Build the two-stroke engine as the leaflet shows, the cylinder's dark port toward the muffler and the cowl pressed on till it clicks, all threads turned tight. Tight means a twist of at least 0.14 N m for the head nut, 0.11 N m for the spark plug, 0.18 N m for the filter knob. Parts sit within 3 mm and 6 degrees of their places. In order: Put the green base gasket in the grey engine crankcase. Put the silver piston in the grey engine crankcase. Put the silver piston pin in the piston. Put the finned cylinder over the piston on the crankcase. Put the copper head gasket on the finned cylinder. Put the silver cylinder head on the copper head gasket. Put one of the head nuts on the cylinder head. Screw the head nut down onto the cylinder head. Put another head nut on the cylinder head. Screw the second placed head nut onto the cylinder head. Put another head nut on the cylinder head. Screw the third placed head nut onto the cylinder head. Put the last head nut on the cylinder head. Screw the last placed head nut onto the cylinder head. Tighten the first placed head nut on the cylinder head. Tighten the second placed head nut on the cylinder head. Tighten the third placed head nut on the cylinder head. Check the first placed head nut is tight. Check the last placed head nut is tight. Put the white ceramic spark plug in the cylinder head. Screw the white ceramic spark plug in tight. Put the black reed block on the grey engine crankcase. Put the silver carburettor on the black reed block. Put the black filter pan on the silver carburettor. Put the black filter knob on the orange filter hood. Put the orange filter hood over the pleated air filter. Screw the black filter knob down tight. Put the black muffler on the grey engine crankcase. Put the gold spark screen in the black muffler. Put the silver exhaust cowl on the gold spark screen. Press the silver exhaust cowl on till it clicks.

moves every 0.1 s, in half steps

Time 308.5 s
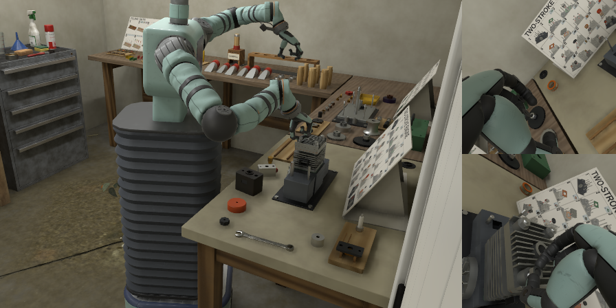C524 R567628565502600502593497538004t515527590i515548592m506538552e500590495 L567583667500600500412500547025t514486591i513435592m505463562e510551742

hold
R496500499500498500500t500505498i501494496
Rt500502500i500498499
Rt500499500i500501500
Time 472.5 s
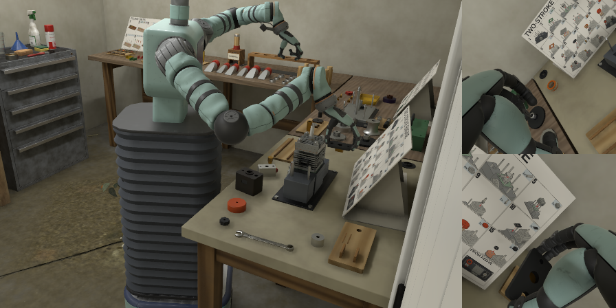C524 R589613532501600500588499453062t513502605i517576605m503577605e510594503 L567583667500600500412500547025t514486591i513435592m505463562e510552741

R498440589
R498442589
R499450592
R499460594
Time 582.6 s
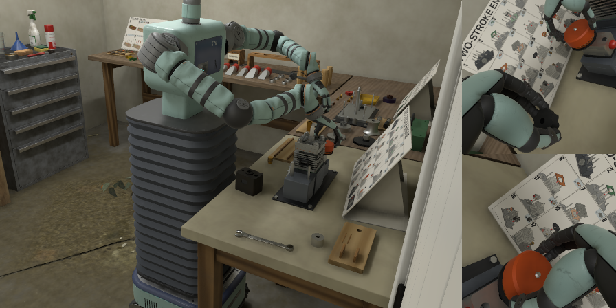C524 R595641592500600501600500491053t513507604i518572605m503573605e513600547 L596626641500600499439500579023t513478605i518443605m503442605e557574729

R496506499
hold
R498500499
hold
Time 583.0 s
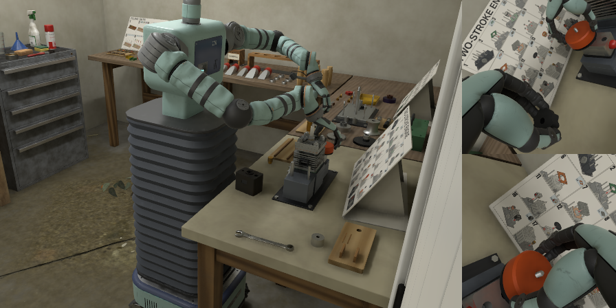C524 R595643592500600501600500491053t513507604i518572605m503573605e513600547 L596626641500600499439500579023t513478605i518443605m503442605e557574729

hold
R496496499500502500500t501513500i499492500m500495500
Rt500504500i500497500m500498500
Rt500499500i500501500m500501500
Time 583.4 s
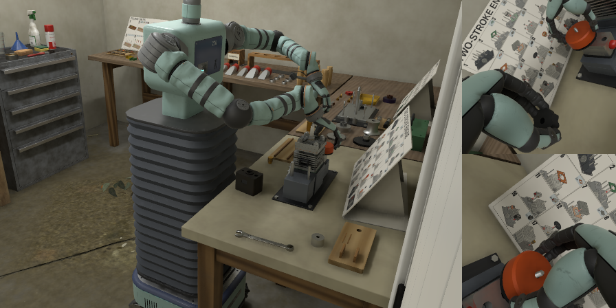C524 R595642592500600501599500490055t513505604i518572605m503573606e513600547 L596626641500600499439500579023t513478605i518443605m503442605e557574729

R498496499500498500500t500499500i500501500m500501500
Rt500499500i500502500m500502500
Rt500498500i500502500m500503500
Rt500494500i500505500m500506500
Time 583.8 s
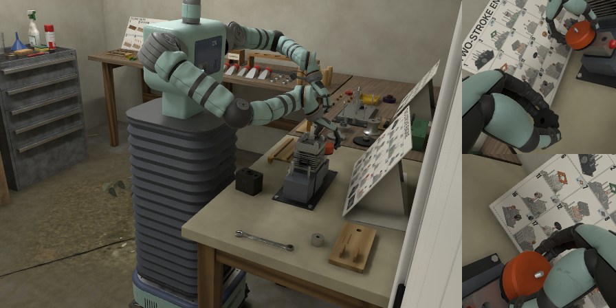C524 R595642592500600501600500491059t513503604i518575605m503576606e513600547 L596626641500600499439500579023t513478605i518443605m503442605e557574729

Rt500494500i500506500m500506500
Rm500503500
R494494498t500499500
R487468496500492500500t500495500i500506500m500506500
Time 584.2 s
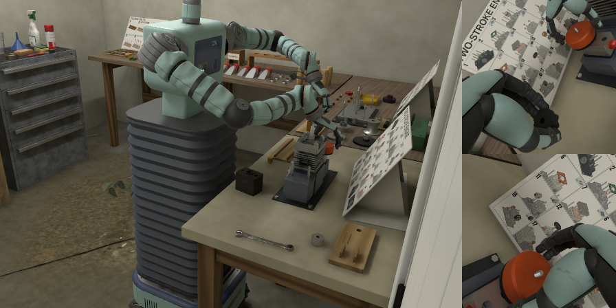C524 R594641592500600501600500492070t513498604i518580605m503580606e513600547 L596626641500600499439500579023t513478605i518443605m503442605e557574729

R480438492500480500500t500491499i500508500m500510500
R472418487500472500500i500508499
R465412483500466500500 Lt500488497
R463428483500464500500
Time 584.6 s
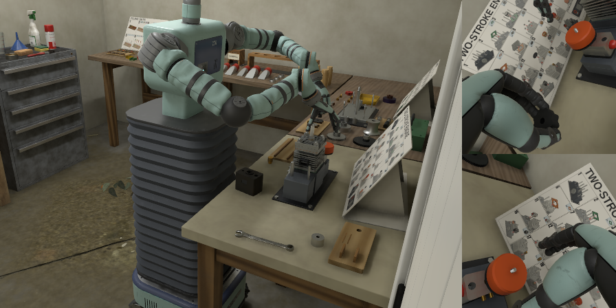C524 R588625589501600501599499514081t513490603i518589604m503590606e511595537 L596626641500600499439501579023t513478605i518443605m503442605e557574729

R463450484499462502500
R463472484501462502500
R463488483502462501500
R463498483500462500500
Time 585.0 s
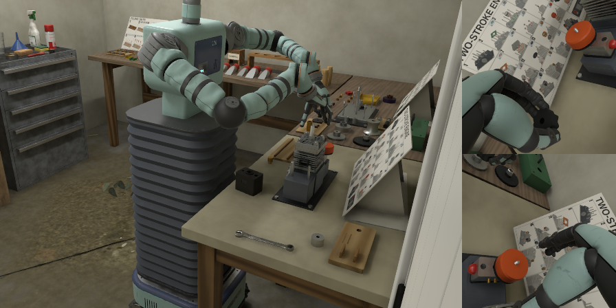C524 R580620586500600501591499542081t513489603i518589604m503590606e507593528 L596626641500600499439501579023t512478605i518443605m503442605e557574729

R461500484499462502500
R463500484499462502500
R463502483500464500500 L497496497
R463502483502464501500 L496490478500498500500
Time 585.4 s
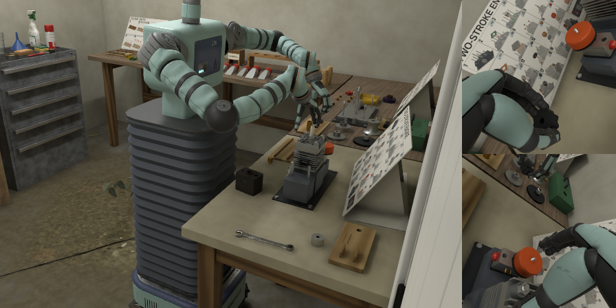C524 R573621583500600500576500566081t513489603i518589604m503590606e501594522 L596626640500600499439500579023t512478605i518443605m503442605e557574729

R463502484501462502500 L496486453500494500500
R463506483499462502500 L494494429500490500500
R463508483500464500500 L493508412500486500500t502488497i499508498
R463508483500464500500 L492514403501486498500
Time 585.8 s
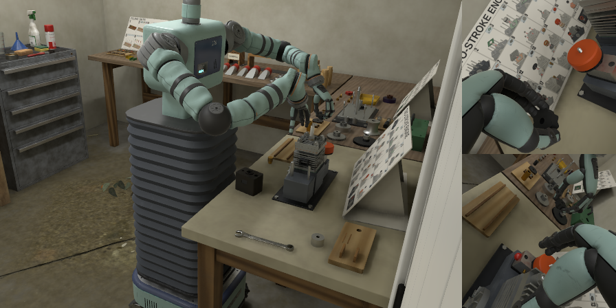C524 R565623579500600500554500584081t513489603i518589604m503590606e497595518 L596627624499600500432500574023t512478605i518443605m503442605e565583717

R463512483500462500500 L491514401501486498500
R463516484500462500500 L492514403501486498500
R461518484499464502500 L491514405500486500500
R463520484499464502500 L491512414500486500500
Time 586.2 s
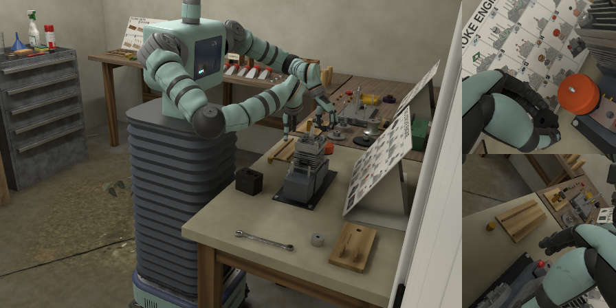C524 R557627576500600500528500596081t513489603i518589604m503590606e493596516 L594630603499600500425499566023t513478605i518443605m503442605e572593695

R464522487500464500500 L492512424499488498500
R463524484500464500500 L493512441499492498500
R463524484499462502500 L495512463498494499500
R464522487499462502500 L497506482498496499500
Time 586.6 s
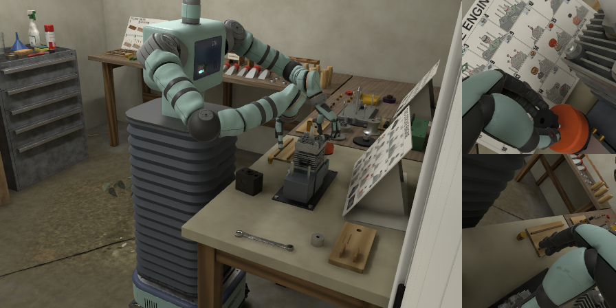C524 R549633572500600500499500600081t513489603i518589604m503590606e490598515 L593634591499600500421500561023t513478605i518443605m503442605e573597681

R464522489500464500500
R464522487500464500500 L499498502
R465522485499464502500
R465524485499464502500
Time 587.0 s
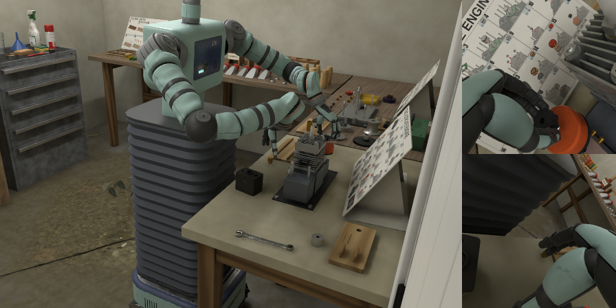C524 R542638569500600501471499596081t513489603i518589604m503590606e488599514 L594634591500600500421500561023t513478605i518443605m503442605e573597680

R465524485500462500500
R463522484500462500500
R462522486498464499500
R464524487498464499500e494510505
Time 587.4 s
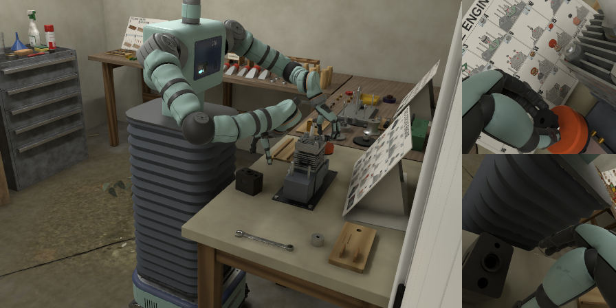C524 R534644565500600500445500583081t513489603i518589604m503590606e486600513 L594634591500600500421500561023t513478605i518443605m503442605e573597680

R464524487499464502500
R468520488500466500500
R470518489500470500500
R476514490500476500500
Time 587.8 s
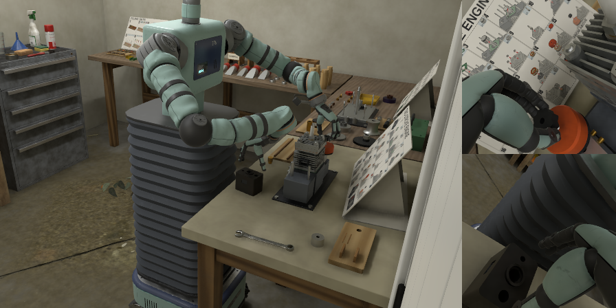C524 R527649562500600501426500567081t513489603i518589604m503590606e484601514 L594634591500600500421500561023t513478605i518443605m503442605e572597680

R483508495498484499500
R490504497498492501500
hold
hold
R498496501500500500500
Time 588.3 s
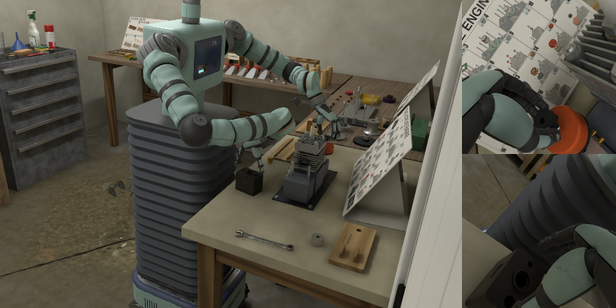C524 R526650562500600500422500563081t513489603i518589604m503590606e484601514 L594634591500600500421500561023t513478605i518443605m503442605e572597680

hold
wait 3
L499498502502500501500
L499500502503500503500
L499504502
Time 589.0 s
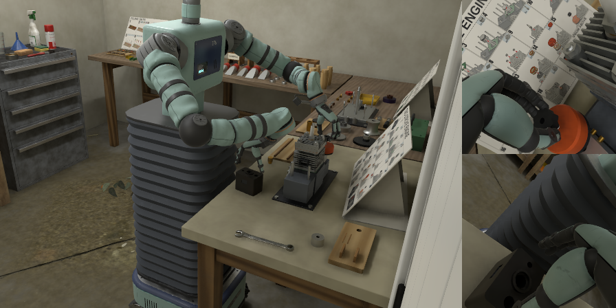C524 R526650562500600500422500563081t513489603i518589604m503590606e484601513 L594634591499600501421498561023t513478605i518443605m503442605e573597680

L498508501
L498508501
L498508501
hold
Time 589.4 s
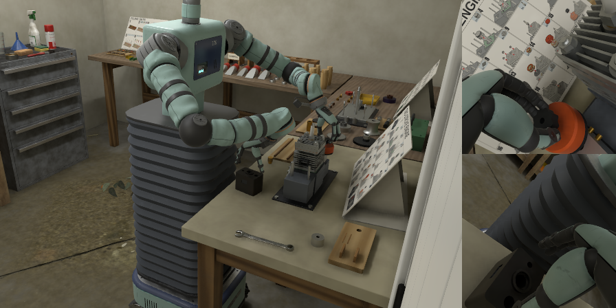C524 R526650562500600500422500563081t513489603i518589604m503590606e484601513 L594637591498600501421498561023t513478605i518443605m503442605e572598680

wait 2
Lt501494499i500505499m500501500
L498498501500498500500t500501500i500501500m500501500
Li500499500m500499500
L498498501500502500500t500502500i500498500m500498500
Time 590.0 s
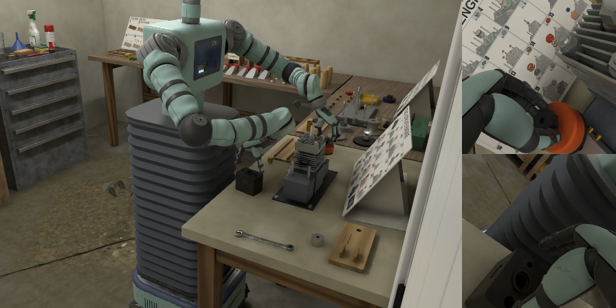C524 R526650562500600500422500563081t513489603i518589604m503590606e484601513 L594637591499600501420498560025t513479605i518442605m503441605e572598680

Lt500502500i500498500m500497500
L498498501t500503500i500497500m500497500
Lt500505500i500495500m500495500
Li500497500m500498500
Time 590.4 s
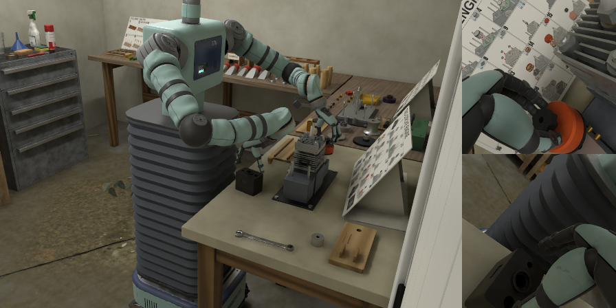C524 R526650562500600500422500563081t513489603i518589604m503590606e484601513 L594637591498600501421498561032t512482605i518438605m503438605e572598680

hold
L506496502m501500500
L520498502499500498500
L526498504
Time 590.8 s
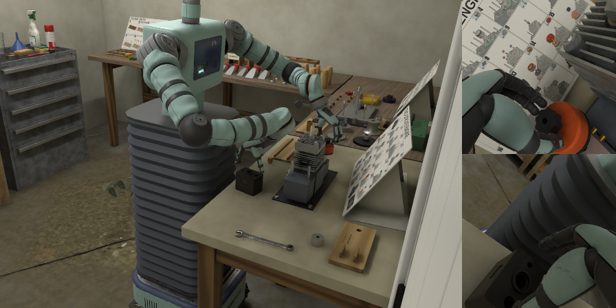C524 R526650562500600500422500563081t513489603i518589604m503590606e484601513 L596637591499600501421499561036t512485605i518437605m503436605e572598680

L525498506499500498500
L528498498
L529498486t499495499
L521496471t500493499
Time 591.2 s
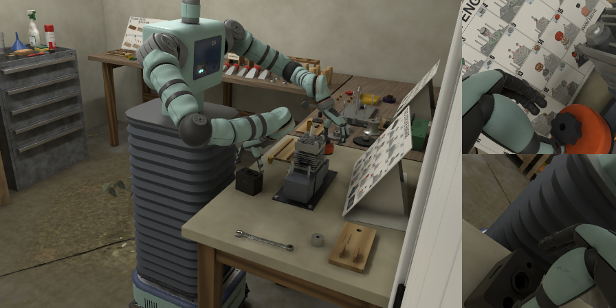C524 R526650562500600500422500563081t513489603i518589604m503590606e484601513 L602637591500600501421500561042t510491605i518437605m504436605e573597679

L505496462t502491499
L486496462t505492500
L467496471t508495500
L457498491t508500501
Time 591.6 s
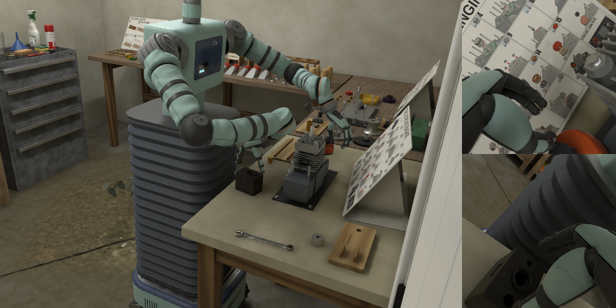C524 R526651562499600500422500563081t513489603i518589604m503590606e484601513 L601637584500600500421500561029t510478603i518437605m504436605e573597672

L457498512t507505501
L472498531t504507502
L492500541t501508501
L512500535t497506501
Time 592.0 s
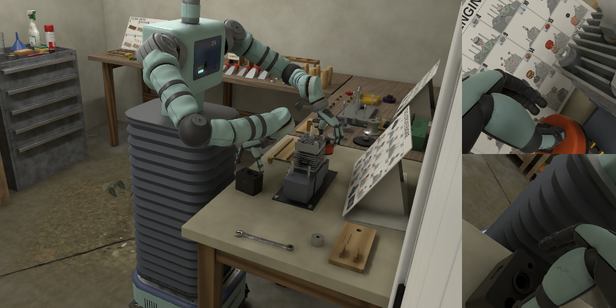C524 R525650562500600500422500563081t513489603i518589604m503590606e484601513 L595637588500600500421500561033t520482604i518437605m504436605e572599677

L528500525t494505500
L537498509t492502500
L538498491t491496500
L527498473t493491499
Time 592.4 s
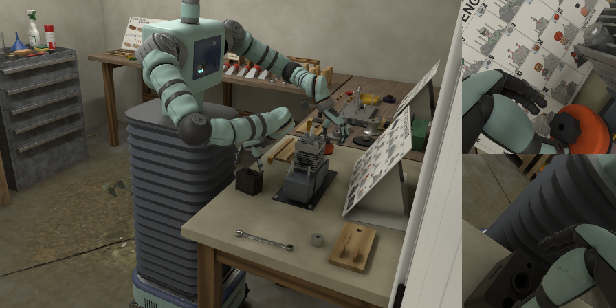C524 R525650562500600500422500563081t513489603i518589604m503590606e484601513 L602637591500600500421500561046t512494605i518437605m504436605e572597679

L508498461t498489499
L486496462t502489500
L466496473t507491500
L455496488t510497501
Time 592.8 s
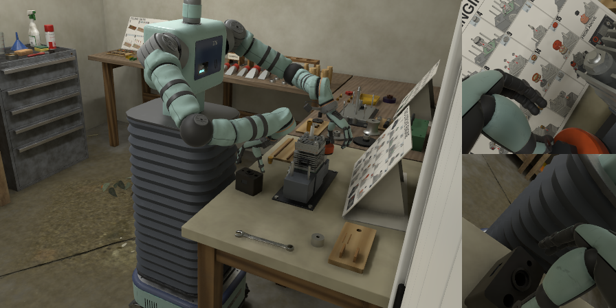C524 R526651562499600500422500563081t513489603i518589604m503590606e484601513 L602638584500600501421500561028t505477603i518437605m504436605e572598672

L455498509t510504502
L470500529t507509502
L490500541t503511502
L511500539t499511501
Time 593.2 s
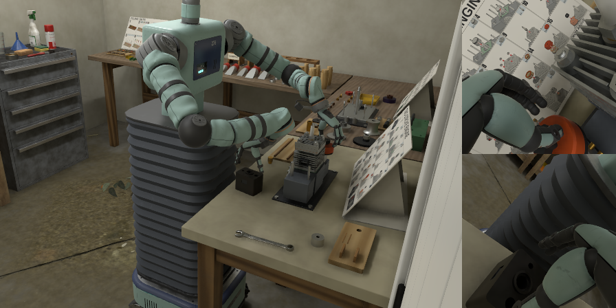C524 R525650561500600500422500563081t513489603i518589604m503590606e484601513 L595637588500600500421500561030t519479604i518437605m504436605e571600677

L529500528t496510501
L539500510t493506500
L538498491t493499500
L525498472t493493500
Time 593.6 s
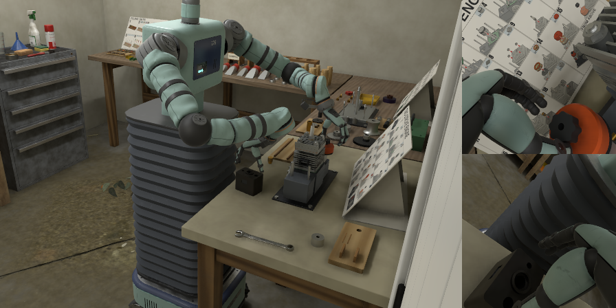C524 R525650562500600500422500563081t513489603i518589604m503590606e484601513 L602638591500600500421500561048t514497604i518437605m504436605e572598679

L508498461t497488500
L486496462t502486500
L468496469t509487500
L456498487t513493501
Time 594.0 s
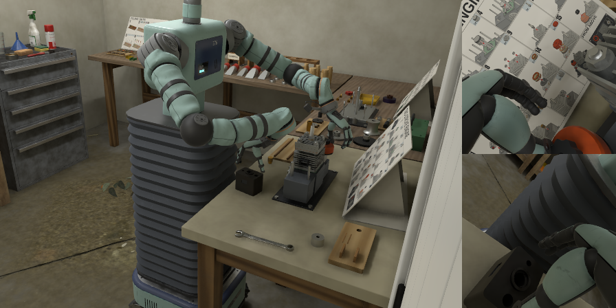C524 R526650562499600500422500563081t513489603i518589604m503590606e484601513 L602638584500600501421500562030t502478602i518437605m504436605e572598672

L454498507t513502501e496506511
L467500527t510509502
L488500540t505512502
L511500539t501512502
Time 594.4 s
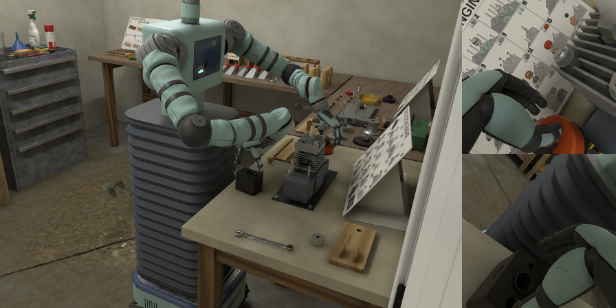C524 R525650561500600500422500563081t513489603i518589604m503590606e484601513 L595638588500600500421500561029t520478603i518437605m504436605e572599677

L529500530t497511502
L538500512t495508501
L539500489t494501500
L527498473t493494500
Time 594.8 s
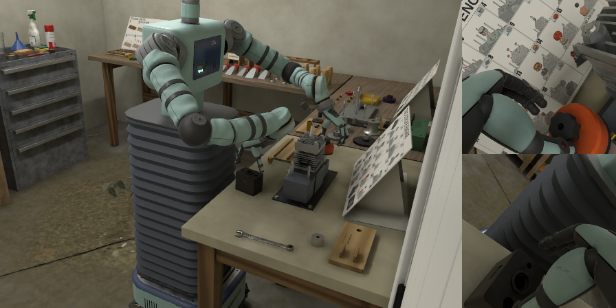C524 R525650562500600500422500563081t513489603i518589604m503590606e484601514 L602638591500600500421499561052t518501604i518437605m504436605e572598678

L510498461t493485500
L489498459t499481500
L469498465498498499500t507480500
L455498482t513485500
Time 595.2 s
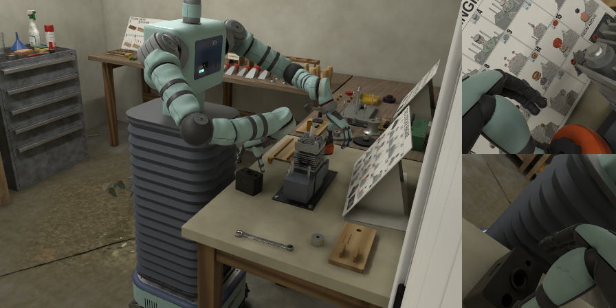C524 R526650562499600500422500563081t513489603i518589604m503590606e484601514 L602638585500600500421500562032t500481602i518437605m504436605e572598673

L453498504t514495501
L467498527t512505502
L487500542t507509503
L511500541t502512502
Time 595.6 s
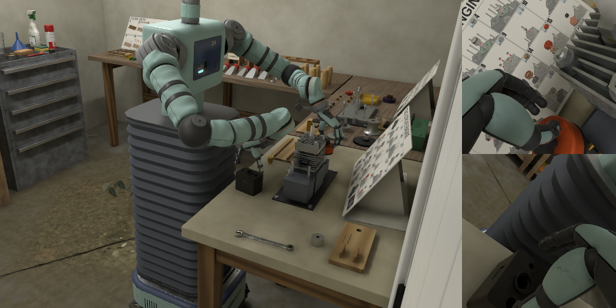C524 R525650561500600500422500563081t513489603i518589604m503590606e484601513 L595638588500600500421500561025t520474603i518437605m504436605e571600677

L531500530t497513502
L540500512t494511501
L542500494t490504501
L530500476t489494501
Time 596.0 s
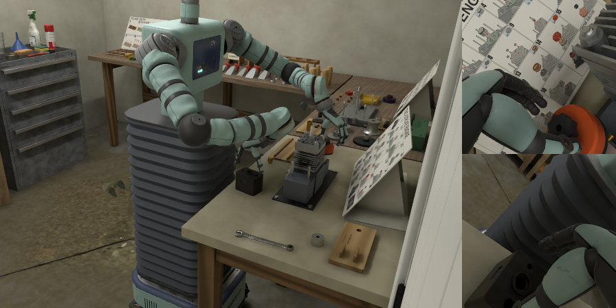C524 R525650562500600500422500563081t513489603i518589604m503590606e484601514 L601638590499600500421499561052t524501604i518437605m504436605e572598678

L515500465t489484501
L499500462t491476500
L485500466t492468499
L475500492t497463498
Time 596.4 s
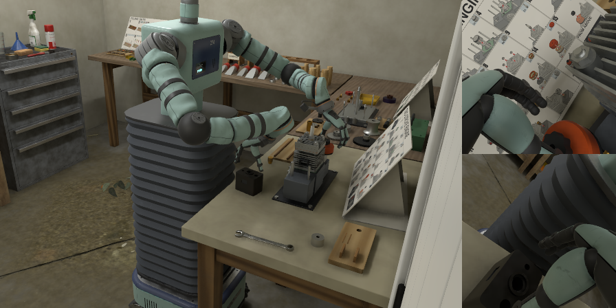C524 R525650563500600500422500563081t513489603i518589604m503590606e484601514 L599638585499600500421500561056t512504604i518437605m504436605e572599673

L469498534t497464496e499504546
L473498546t497471495
L488498532t495481495
hold
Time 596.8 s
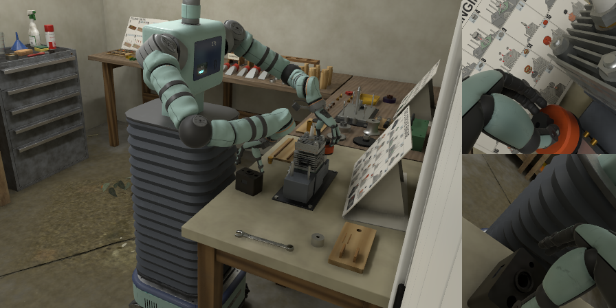C524 R526650561500600500422500563081t513489603i518589604m503590606e484601513 L593638590500600500421500561026t515475602i518437605m504436605e571600680

Lt493493498
Lt494495499
Lt495497499
Lt496499499
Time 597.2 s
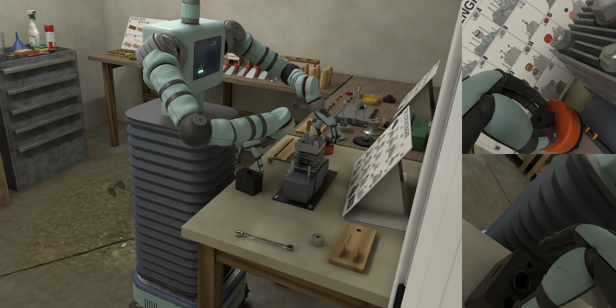C524 R526650562500600500422500563081t513489603i518589604m503590606e484601513 L593638591500600500421500561027t511476603i518437605m504436605e571600680

Lt497500500
Lt498498500i500501500
Lt502502501i500505500m500505500
L500496500500502500500t503503501
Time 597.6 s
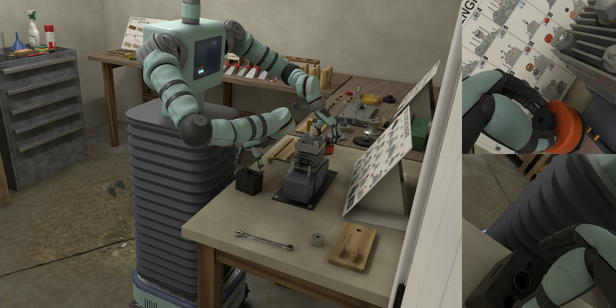C524 R526650562500600500422500563081t513489603i518589604m503590606e484601513 L594638591500600500421500561028t510478604i518438605m504437605e571600680

Li500505500m500505500
L498498501500500500500i500505500m500505500
Li500505500m500505500
Lt501493499i500506499m500503499
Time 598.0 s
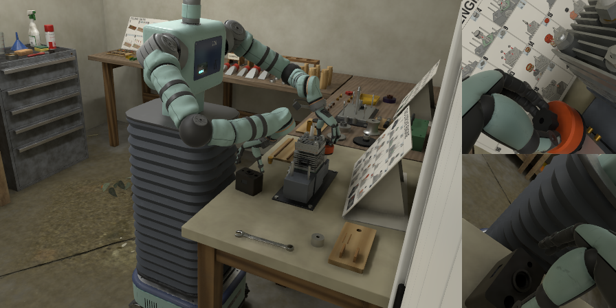C524 R526650562500600500422500563081t513489603i518589604m503590606e484601513 L594638591500600500421500561026t512481604i518443606m504442606e571600680

Lt503477493i499515495m500507497
Lt505464484i499524489m500512494
L498496501t505463481i499526488m500514494
Lt505463481i498526488m500516494
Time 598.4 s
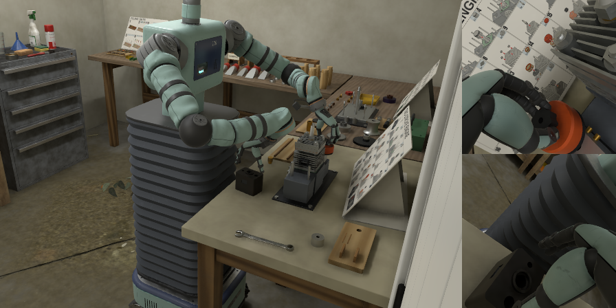C524 R526650562500600500422500563081t513489603i518589604m503590606e484601513 L594638591500600500421500561020t513477604i520446605m503443605e571600680

hold
hold
Li500526488
Lt503466484i500524490m502513495
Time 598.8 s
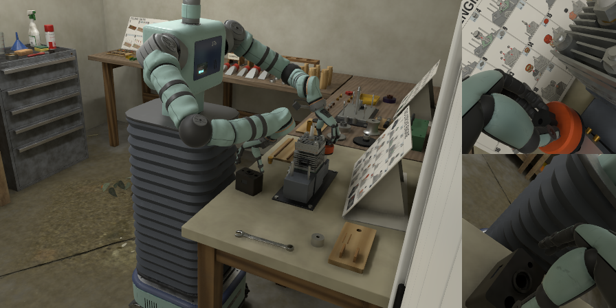C524 R526650562500600500422500563081t513489603i518589604m503590606e484601513 L594638591500600500421500561019t514477604i517445605m502444605e571600680

Lt503463481i500526488m502514494
Lt501466484i499523490
L498496501t500473489i498518493m502511496
Lt500470486i499521491m502512495
